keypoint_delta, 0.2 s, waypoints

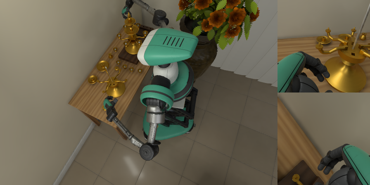R -195 1126 1360, 28 96 6, -94 26 22, 23, tips 15 28 124, 24 66 125, 6 66 125, -10 40 66, -22 39 59. L -302 1186 539, 29 73 61, 88 4 -47, 24, tips 14 -27 124, 24 -66 125, 7 -66 125, -10 -40 66, -22 -40 60. Base. Camera 2022, -8 89 44, 100 9 0

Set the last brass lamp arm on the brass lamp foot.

R511550521505499496509498510t500500500r500500500l500499500 L500500500503501498495500502t500500500i500499500r500500500l500500500 B500500500
